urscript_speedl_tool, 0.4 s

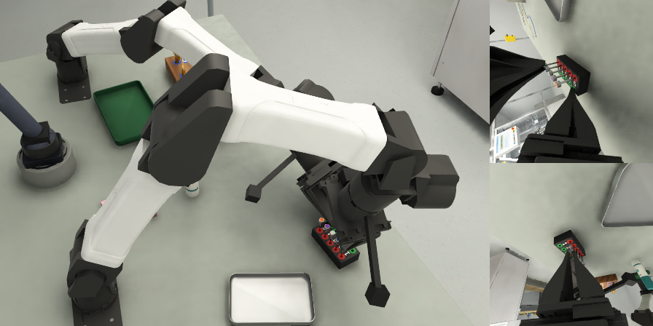R 163 654 451, -11 91 39, -97 -2 -23, 8. L 152 682 524, 59 50 -63, -10 82 56, 0. Camera 711, 0 72 69, 100 -1 0

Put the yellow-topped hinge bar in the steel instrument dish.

speedl(in_tool([-0.017, 0.000, -0.038, -0.01, 0.00, 0.00]), a=5) # right
rq_move(255) # right
speedl(in_tool([0.000, 0.000, 0.000, 0.00, 0.00, 0.00]), a=5) # left
rq_move(255) # left
